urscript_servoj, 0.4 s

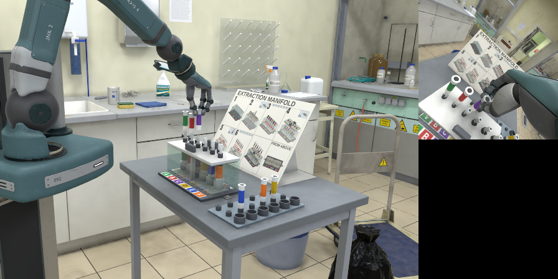R joints -67 7 120 12 4, 244 477 238, -2 7 -100, 44 89 6, 6, tips 15 36 124, 24 56 125, 6 58 125. Torso joints 670. Base. Camera 827 -632 464, -43 87 -25, 89 45 3
servoj([-1.1680, 0.1297, 2.0984, 0.2067, 0.0721])
rq_move(238)
set_thumb([0.015, 0.036, 0.124])
set_index([0.024, 0.056, 0.125])
set_middle([0.006, 0.058, 0.125])
set_torso([0.670])
set_base([0.000, 0.000, 0.0000])

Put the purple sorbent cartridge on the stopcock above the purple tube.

servoj([-1.1731, 0.1359, 2.0919, 0.2156, 0.0602])
rq_move(255)
set_thumb([0.015, 0.049, 0.120])
set_index([0.022, 0.049, 0.123])
set_middle([0.006, 0.052, 0.123])
set_base([0.000, 0.000, 0.0003])
